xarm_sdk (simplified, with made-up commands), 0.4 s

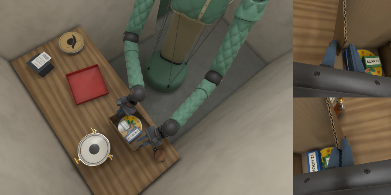R 859 -162 991, 61 -35 -71, -49 -87 0, 2. L 951 32 983, 62 -52 -59, -65 -76 0, 23. Base. Camera 986 -14 2002, -29 -3 -96, -40 91 9
right.set_servo_cartesian([858.7, -161.6, 990.8, -179.9, -44.7, -29.7])
right.set_gripper_position(17)
left.set_servo_cartesian([951.0, 31.5, 983.1, -179.6, -54.1, -40.7])
left.set_gripper_position(180)
base.move(0.0, 0.0, 0.0)

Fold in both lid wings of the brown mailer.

right.set_servo_cartesian([838.1, -151.9, 974.8, -179.1, -57.1, -30.5])
right.set_gripper_position(4)
left.set_servo_cartesian([929.1, 39.0, 965.7, -179.6, -59.0, -39.2])
left.set_gripper_position(176)
base.move(-0.1, -0.1, 0.0)
